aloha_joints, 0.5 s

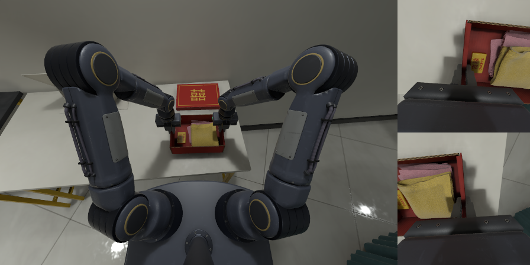R joints -7 46 4 105 -38 39 40, 453 -124 96, 0 0 -100, 3 -100 0, 9. L joints -17 45 -12 107 -22 33 29, 444 136 97, 0 1 -100, 3 -100 -1, 9. Torso joints 562. Base. Head 0 60. Camera 41 -5 779, 50 0 -87, 0 -100 0
[-0.303, 0.786, -0.205, 1.871, -0.378, 0.582, 0.513, 0.08, -0.130, 0.809, 0.069, 1.824, -0.657, 0.684, 0.695, 0.08, 0.562, 0.000, 0.000, 0.000, 0.000, 1.045]

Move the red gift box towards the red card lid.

[-0.304, 0.785, -0.206, 1.871, -0.378, 0.582, 0.515, 0.07, -0.130, 0.809, 0.069, 1.824, -0.656, 0.686, 0.693, 0.07, 0.562, 0.002, -0.020, -0.003, 0.000, 1.044]
